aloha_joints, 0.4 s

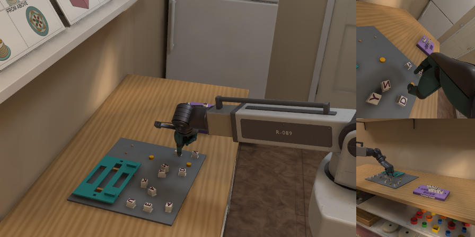R joints 9 78 67 -40 -65 82, 623 -197 889, 3 -5 -100, 23 -97 5, 16, tips 15 23 122, 15 72 123, 6 36 87, -9 31 78, -19 32 70. Torso joints 699. Base. Camera 141 1161 1753, 31 -83 -46, -93 -37 5
[0.158, 1.356, 0.067, -0.703, -1.143, 1.425, 0.17, 0.015, 0.023, 0.122, 0.015, 0.072, 0.123, 0.006, 0.036, 0.087, -0.009, 0.031, 0.078, -0.019, 0.032, 0.070, 0.699, 0.000, 0.000, 0.000]

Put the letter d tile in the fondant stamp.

[0.116, 1.375, 0.118, -0.667, -1.522, 1.837, 0.17, 0.015, 0.024, 0.122, 0.014, 0.071, 0.123, 0.006, 0.036, 0.086, -0.009, 0.031, 0.077, -0.018, 0.032, 0.071, 0.699, 0.000, 0.000, 0.000]
